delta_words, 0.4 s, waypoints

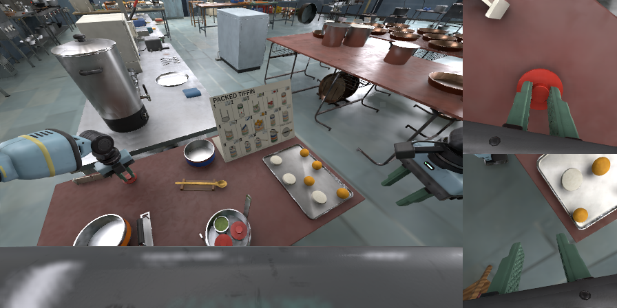R 400 342 178, 0 100 0, -4 0 100, 42. L -444 564 366, 0 100 0, 72 0 70, 20. Base. Head 0 49. Camera 587, 0 75 66, 100 0 0

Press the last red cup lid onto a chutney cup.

R right 0 L right 21 up 39 near 10 tipaway 0 close 20 E500500
